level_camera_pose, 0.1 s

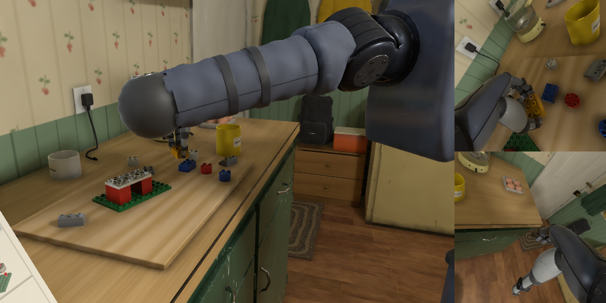R 388 138 1176, 0 100 0, -49 0 87, 96, tips 15 -12 123, 21 106 124, 4 106 125, -13 107 122, -28 104 102. L -126 301 938, 0 100 1, 44 1 -90, 41, tips 15 -15 124, 24 -72 125, 6 -72 125, -10 -40 60, -21 -39 54. Base. Camera 390, 0 31 95, 100 0 0
R597534544500600500451500587096t500500500i500500500m500500500r500500500l500500500 L468575485500600501544501410041t500500500i500500500m500500500r500500500l500500500 B500500500

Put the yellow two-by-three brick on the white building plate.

L460574473499600501558501418027t503465490i498518495m499518494r500499497l500499498
